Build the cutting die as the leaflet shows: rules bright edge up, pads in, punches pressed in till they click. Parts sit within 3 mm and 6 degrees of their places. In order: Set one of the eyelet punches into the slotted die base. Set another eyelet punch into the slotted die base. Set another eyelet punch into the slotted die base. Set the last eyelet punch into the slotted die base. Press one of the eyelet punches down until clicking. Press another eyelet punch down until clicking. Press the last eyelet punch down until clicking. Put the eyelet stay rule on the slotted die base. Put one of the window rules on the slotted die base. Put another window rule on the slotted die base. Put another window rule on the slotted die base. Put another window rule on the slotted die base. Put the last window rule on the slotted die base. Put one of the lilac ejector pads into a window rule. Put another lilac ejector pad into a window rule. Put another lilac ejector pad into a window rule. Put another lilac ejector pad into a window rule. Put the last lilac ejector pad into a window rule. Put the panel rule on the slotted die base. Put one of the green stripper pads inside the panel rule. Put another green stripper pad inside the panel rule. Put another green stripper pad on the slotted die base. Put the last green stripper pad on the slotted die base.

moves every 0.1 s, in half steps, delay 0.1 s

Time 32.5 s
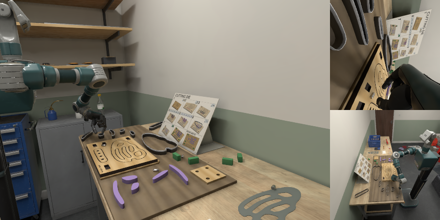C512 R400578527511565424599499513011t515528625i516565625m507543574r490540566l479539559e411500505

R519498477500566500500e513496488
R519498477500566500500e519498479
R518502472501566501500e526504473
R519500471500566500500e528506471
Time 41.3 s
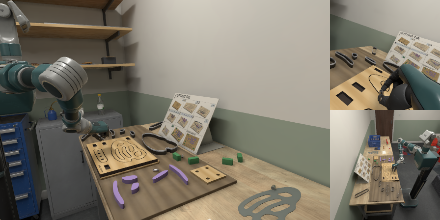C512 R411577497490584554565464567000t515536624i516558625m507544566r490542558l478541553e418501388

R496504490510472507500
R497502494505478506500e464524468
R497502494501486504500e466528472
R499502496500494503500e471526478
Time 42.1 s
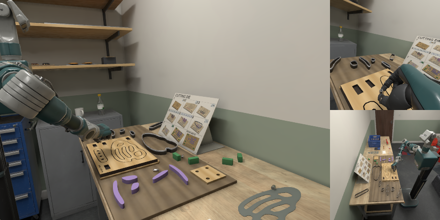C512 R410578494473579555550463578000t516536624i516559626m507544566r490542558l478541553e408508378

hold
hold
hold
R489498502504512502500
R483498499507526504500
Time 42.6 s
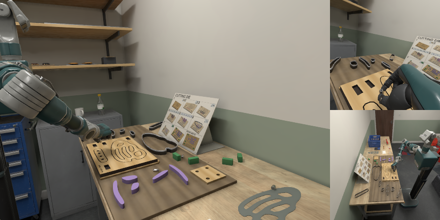C512 R410578494474578557553462576000t516536624i516559626m507544566r490542558l478541553e408508378

R479500495510538505500
R478504491511544503500
R476514489513544505500
R479526492511540503500
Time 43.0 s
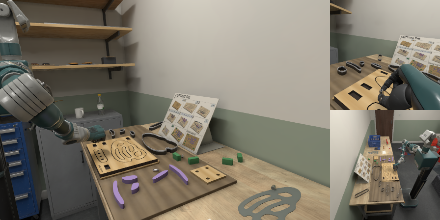C512 R407579492490572568574460554000t516536624i516559626m507544566r490542558l478541553e408512379

R486538497507526502500
R493544501
R496530501501502499500
hold
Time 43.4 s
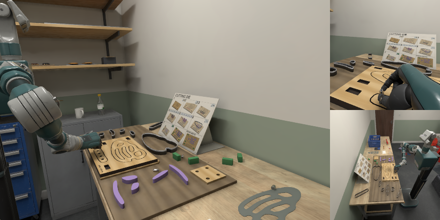C512 R405587492498570571580459543000t516536624i516559626m507544566r490542558l478541553e410519383

hold
hold
hold
R499502499
R500504497501500499500
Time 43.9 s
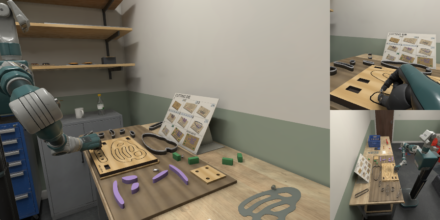C512 R405587492498570572580458543000t516536624i516559626m507544566r490542558l478541553e410520383

R499504499
R497504500
R497506500
R497506500
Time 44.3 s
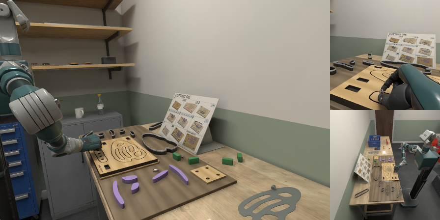C512 R406588491498569572580458543000t516536624i516559626m507544566r490542558l478541553e410520383

R496502501500500503500
R496500501498500504500
R497500500497500506500t500504499i501493498
R499500501496500507500
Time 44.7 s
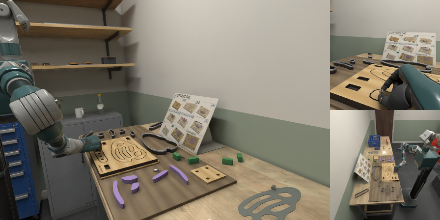C512 R405589491497570572581460543000t516536624i516559626m507544566r490542558l478541553e410520383

R500500503494500511500
R500500503491500514500
hold
R499500501498500504500
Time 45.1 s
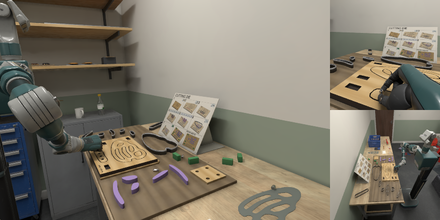C512 R405589491491573568584469545000t515536624i516558625m507544566r490542558l478541553e410518382

R497500500501500499500
hold
R496500501
hold
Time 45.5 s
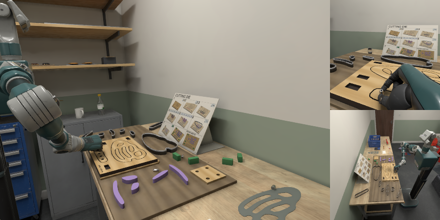C512 R406589491491572569584468545000t515536624i516558625m507544566r490542558l478541553e410518382

hold
hold
R497500500499500501500
R499502501496500504500
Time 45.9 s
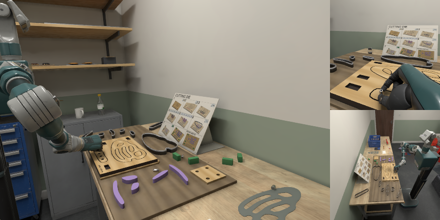C512 R405589491491572569584468545000t515536624i516558625m507544566r490542558l478541553e410518382

R500502503494500508500
R501502504491500514500
R501504504489500521500
R503504506487500524500
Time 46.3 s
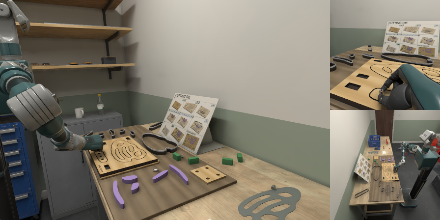C512 R406589492485575565586477546000t516536624i516558625m507544566r490542558l478541553e410516382

R504502504487500524500
R504502504488500522500
R501502504491500517500
Rt499503499i501495498
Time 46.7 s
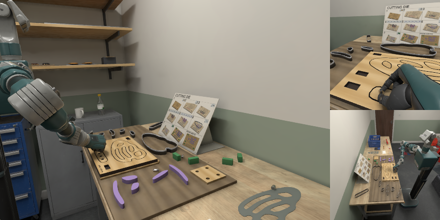C512 R407590492472576558588496547000t516536624i516558625m507544566r490542558l478541553e412513383

R497500503499500501500m499500501r500500501l501499501
Rt499503499
Rm500500502r500500501
R497500503500500500500t499501500i500498500m500500501
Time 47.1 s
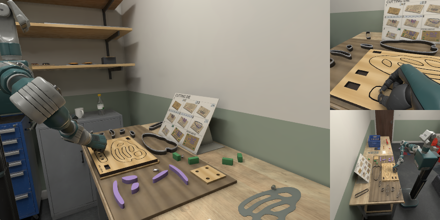C512 R407590492471577557588498547000t516536624i516558625m506544567r490542559l479540554e412513383

Rt500501500i500499500m500500499r500500499
Rt500499500i500501500l500501499
Rt500498500
Rt500497500i500502500
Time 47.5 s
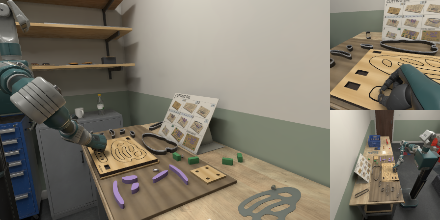C512 R407590492470576557588499547001t516536624i516560626m506544566r490542559l479541553e413513383

R497498500t500496500i500503500
Rt500494500i500504499
hold
Ri499502500m500499503r500499503l500499502
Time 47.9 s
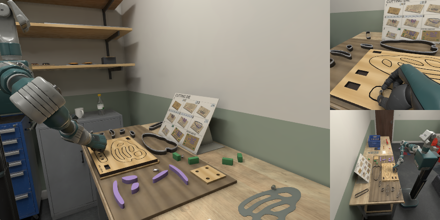C512 R407590492470576557588499547008t516531624i516563625m506544566r490542558l479541553e412513383

Rm500498504r500499505l500500503
Rt499499501m500498504l500500503
Rm500500502r500500504l500500503
Rt499500500m500500502
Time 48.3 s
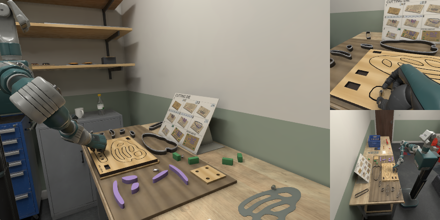C512 R407590492470576557588499547009t516529624i515565625m506542570r490541563l478541556e412513383

hold
R497500503m500500502l500500501
hold
Rm500501501l500499501
R499490501m500501501
R499472501l501499501
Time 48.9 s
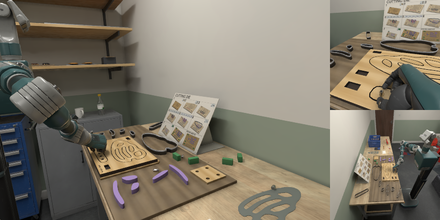C512 R407590492470576557588499547009t515529624i515565625m507542572r490541565l478540559e412512383

R496454501m500501501r500500501
R496442501m500501501
R497450503m500501501
R499474501
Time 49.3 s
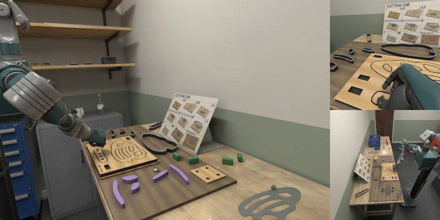C512 R407580492471577557588498547010t515529624i515565625m507543573r490541566l479539559e410508379

hold
hold
hold
B501497500
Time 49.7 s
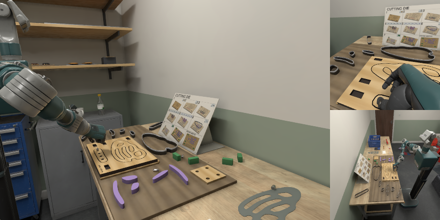C512 R407578492470576557588498547010t515529624i515565625m507543574r490541566l479539559e409507379

R496498501 B502492500
B504485500
B506478500
B507472500
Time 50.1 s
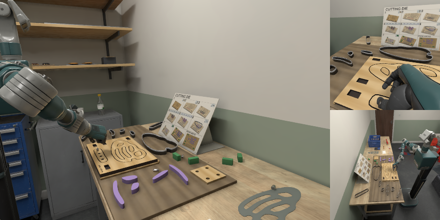C512 R410578488471577557588498547010t515529624i515565625m507543574r490541566l479539559e413507375

B508467500
B510463500
B511459500
B512455500
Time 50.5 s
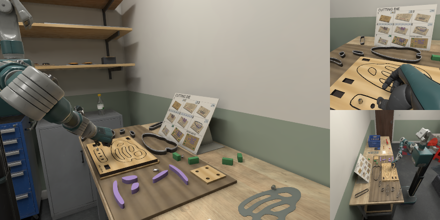C512 R421578476471576557588498547010t515529624i515565625m507543574r490541566l479539559e424507363

B512452500
B513450499
B513450499
B513450500
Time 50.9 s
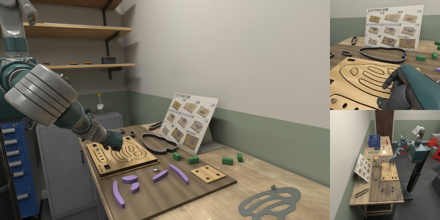C512 R435578462471576557588498547010t515529624i515565625m507543574r490541566l479539559e435507351

B513450501
B513451500
B512453499
B511457500
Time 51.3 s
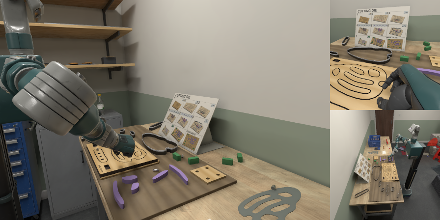C512 R451578444470576557588499547010t515529624i515565625m507543574r490541566l479539559e454507331

B510461500
B509465500
B508470500
B507476500
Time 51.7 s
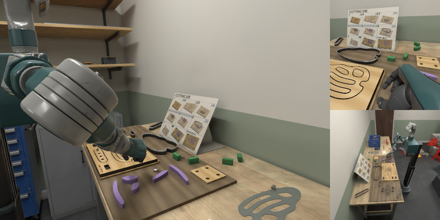C512 R462578433470576557588498547010t515529624i515565625m507543574r490541566l479539559e465507320

B505482500
B503488500
hold
hold
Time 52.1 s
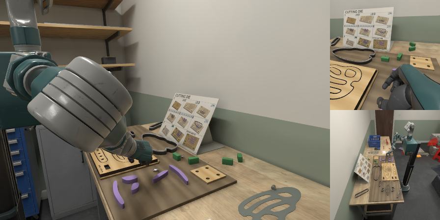C512 R466578429470576557588498547010t515529624i515565625m507543574r490541566l479539559e469507316

hold
R499500501
hold
hold
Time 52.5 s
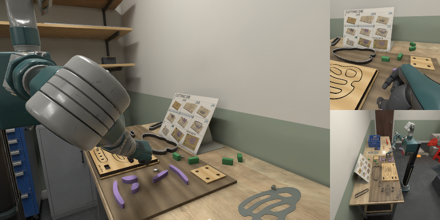C512 R466578429470576557588499547010t515529624i515565625m507543574r490541566l479539559e468507316

hold
hold
R511498512492512497500
R525496521482528492500
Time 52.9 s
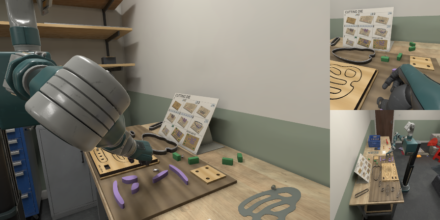C512 R466578429471577557589499546010t515529624i515565625m507543574r490541566l479539559e468507316

R539496532473540489500
R548496537465546489500
R552494541462552492500e588520634
R555494544459554494500e580512653
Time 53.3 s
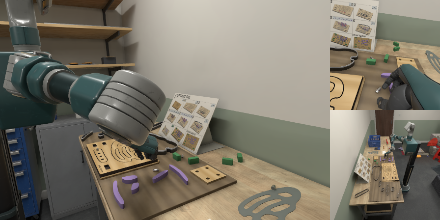C512 R478578436494590543599500514010t515529624i515565625m507543574r490541566l479539559e485513338

R557494543458554499500e562506653
R555494541459554503500e542502644
R551494540459554506500
R546494537460554510500e516498622
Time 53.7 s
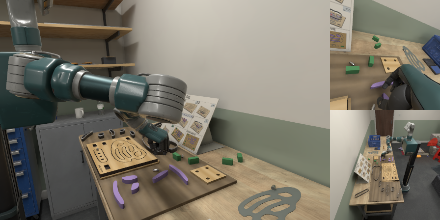C512 R491578443504599514597500475010t515529624i515565625m507543574r490541566l479539559e495514369

R533496529461554514500e509482612
R523498522464554517500e504460609
R511496514467554520500e500448593
R503496509470554523500e493456583
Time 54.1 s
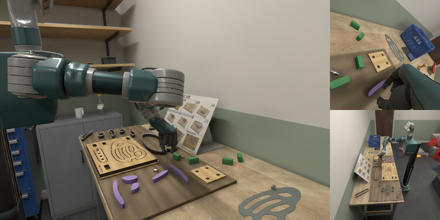C512 R496578447494599490583499444010t515529624i515565625m507543574r490541566l479539559e496510386

R496498501472554529500e491462566
R489500497475554532500e488468560
R482500492479552533500e489474543
R476500489482552533500e490484534
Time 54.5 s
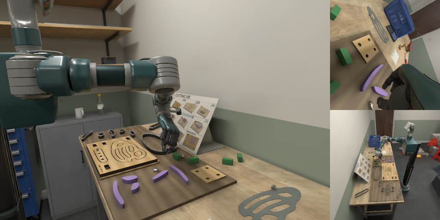C512 R493577446463590478550500414010t515529624i515565625m507543574r490541566l479539559e494500403

R474502484485552536500e494492520
R474500484489552538500e497498508
R475502485493550537500e502518490
R475506485496546534500e505534473
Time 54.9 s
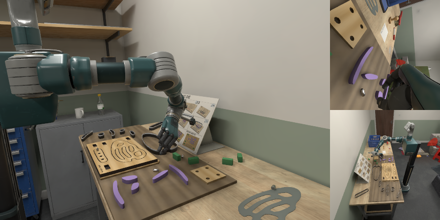C512 R488577443434575490514500401010t515529624i515565625m507543574r490541566l479539559e494500405

R481514485499534528500e505540476
R486520491501522518500
R489516497500512508500
hold
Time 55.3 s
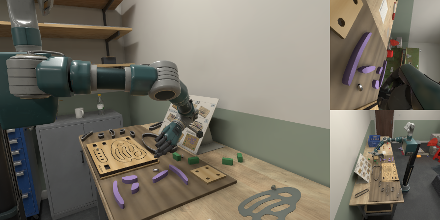C512 R484580442423564503495500400010t515529624i515565625m507543574r490541566l479539559e494506401

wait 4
R497498500
hold
hold
hold
R497514500500502500500t500499500i500501500
